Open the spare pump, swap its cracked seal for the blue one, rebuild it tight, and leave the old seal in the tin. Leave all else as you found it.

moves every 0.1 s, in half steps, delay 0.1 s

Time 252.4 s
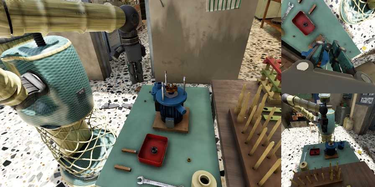C535 R493574395500600500475500597019e402498321

R619484512e585512553
R619498511e584520552
R600510511499500498500e573522544
R574520509
R544540505
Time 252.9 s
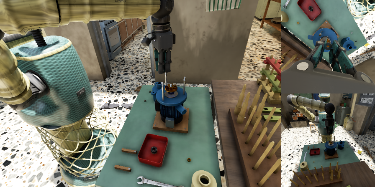C535 R521572398499600500475500597019e422503334

R520558503
R506562499e516524491
R502552499e512522489
R500530500
hold
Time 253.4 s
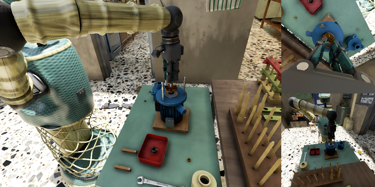C535 R526585398500600500475500597019e427507333

hold
hold
hold
R501502502
R501506502
R500508500
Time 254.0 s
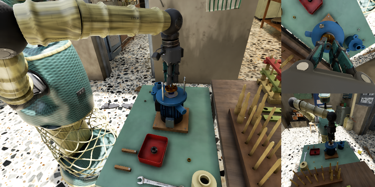C535 R526586399500600500475500597019e427508333

R500510500
R500510500
R500510500
R500514500
R500500500
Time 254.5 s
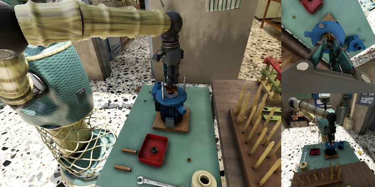C535 R526587399501600500475500597019e427508333

hold
hold
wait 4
R500498500
R498496501
R497496499
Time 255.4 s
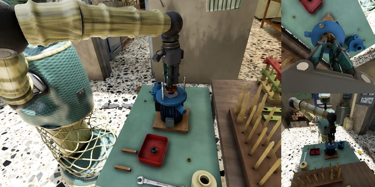C535 R526587399500600500475500597019e427507333

R499500498
R500504500
R501508502
R500510500
R500510500
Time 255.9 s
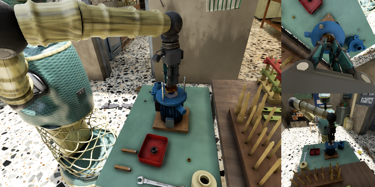C535 R525588398500600500475500597019e427508333

R500510500
R499508503
R499508503
R500508500
R500510500
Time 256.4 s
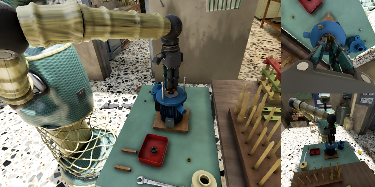C535 R525591398500600500475500597019e427508333

R500508500
R500500500
hold
hold
hold
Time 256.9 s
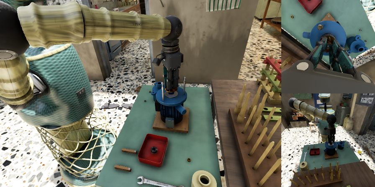C535 R525591398500600500475500597019e427508333

hold
hold
R500502500500500500516
hold
hold
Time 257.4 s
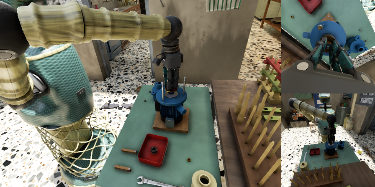C535 R525591398500600500475500597032e427508333

hold
hold
hold
R501474502
R501446502
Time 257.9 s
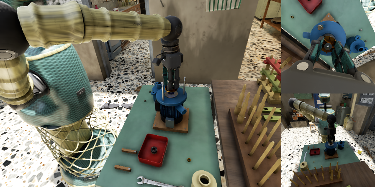C535 R525591398500600500475500597035e427507334

R498424501e483478507
R498422497e484480504
R503438480e486486499
R505456460500500500503
R510480428500500500503
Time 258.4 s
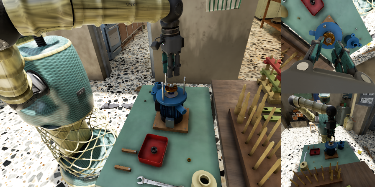C535 R526573396500600500475500597035e422503333

R514494398e481518458
R514500382e480526452
R516504377e481528453
R515510375e482530455
R514522378498500501504e485532458
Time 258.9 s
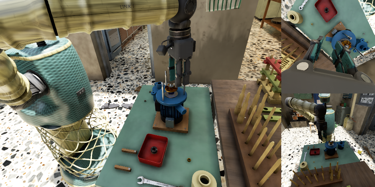C535 R529571366500600500475500597038e417509321

R515546388e494538460
R514570403e497542463
R509596431e501548465
R505614451e506550469
R502624478e511548475
